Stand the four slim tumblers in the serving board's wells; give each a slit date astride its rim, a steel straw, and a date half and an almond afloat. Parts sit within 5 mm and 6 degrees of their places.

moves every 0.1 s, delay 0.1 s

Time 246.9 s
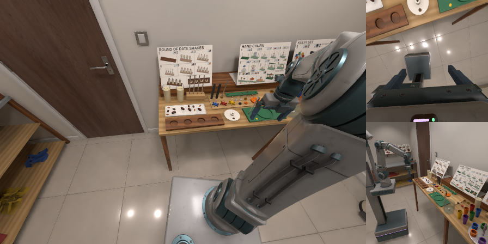C552 R594613343500600501600500492110e549522275 E505551

hold
R503502492500503500500
R508504481500509500474
R514506465500516500500
R519509450500523500500
R522512441500526500500
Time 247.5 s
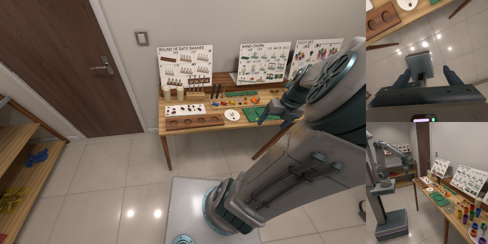C552 R598615333500600501597500475084e548521271 E505551

R523512439500527500500
R524512439499528500500
R524512439499528500500
R524513439499528500500
R524513438499528500500
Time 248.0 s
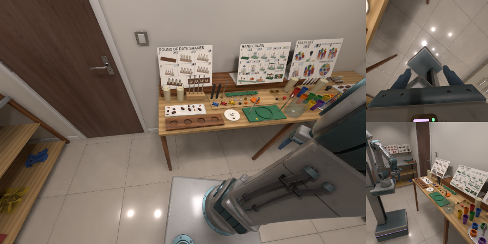C552 R611622300500600501572500431084e544520262 E505551

R524512438499528500500
R524512439499528500500
R524512439499528500500
R525512439499528500500
R524512440500527499500
